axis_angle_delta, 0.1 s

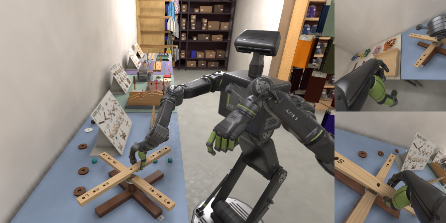R 616 -69 141, 6 3 -100, 32 -95 -1, 29, tips 17 25 124, 25 69 125, 7 69 125, -10 43 56, -22 42 51. L 459 270 375, 0 0 -100, -100 0 0, 38, tips 15 -11 114, 15 -83 115, 6 -43 74, -10 -40 66, -21 -39 59. Base. Camera 897 676 772, -45 -79 -42, -87 49 1

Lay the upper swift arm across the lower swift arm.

right position: -0.1 0.1 -0.2; rotation: -0.16 -0.99 0.00 0.6; gripper: 1.5; thumb: 0.3 3.9 -1.7; index: -0.3 -2.1 -0.7; middle: -0.1 -2.0 -0.8; ring: 0.0 0.0 0.0; little: 0.0 0.0 0.0
left position: 0.0 0.0 0.0; rotation: 0.99 -0.12 0.12 0.1; gripper: 3.8; thumb: 0.0 0.0 0.0; index: 0.0 0.0 0.0; middle: 0.0 0.0 -0.1; ring: 0.0 0.1 0.0; little: 0.0 0.0 0.0
base: 0.0 0.0 0.0
